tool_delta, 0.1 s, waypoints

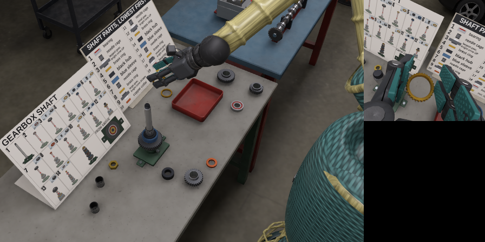R -74 909 944, -73 64 23, 31 0 95, 46. Base. Camera 1223, 0 77 64, 100 0 0

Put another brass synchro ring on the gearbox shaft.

R507465501501500499486 B500500500
